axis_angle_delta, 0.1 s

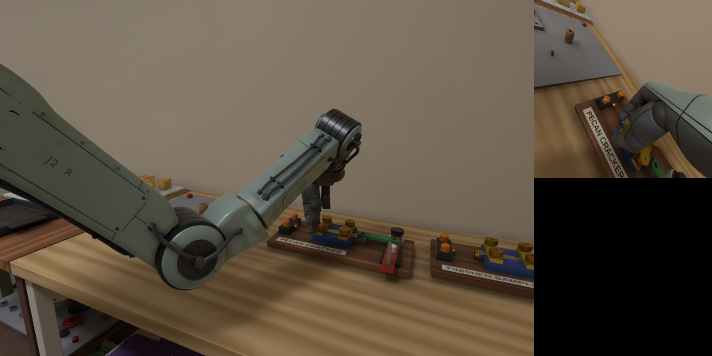R 685 -207 70, 0 0 -100, 87 49 0, 16, tips 19 32 149, 21 80 150, 8 53 90, -13 48 80. Base. Camera -16 -432 362, 87 43 -24, 44 -90 0

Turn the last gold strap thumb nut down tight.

position: 0.5 -3.0 0.0; rotation: 0.75 0.63 -0.19 0.3; gripper: 1.4; thumb: 0.1 0.1 0.0; index: 0.0 0.0 0.0; middle: 0.0 0.0 0.0; ring: 0.0 0.0 0.0
base: 0.0 0.0 0.1
